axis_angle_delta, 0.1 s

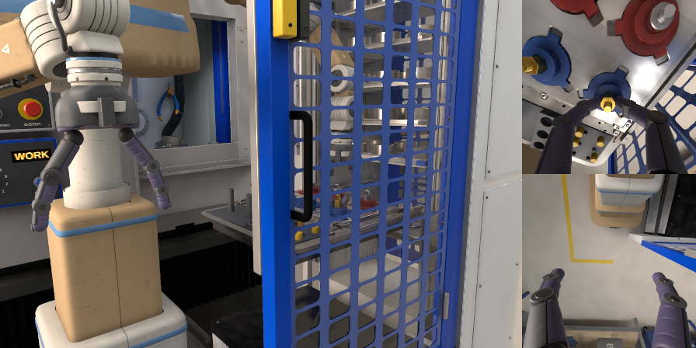R 340 -65 183, 0 0 -100, 0 100 0, 126, tips 0 -74 146, 0 74 147. L 135 569 56, -2 -3 -100, 86 51 -3, 15, tips 0 15 145, 0 -17 146. Base. Camera 833 -186 304, -80 58 -17, 59 81 -2

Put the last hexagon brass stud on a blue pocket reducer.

right position: 0.0 0.0 0.0
left position: 0.0 -0.1 -0.4; rotation: 0.90 -0.44 -0.07 0.1; gripper: 0.2; thumb: 0.0 -0.2 -0.1; index: 0.0 0.5 -0.2
base: 0.0 0.0 0.0
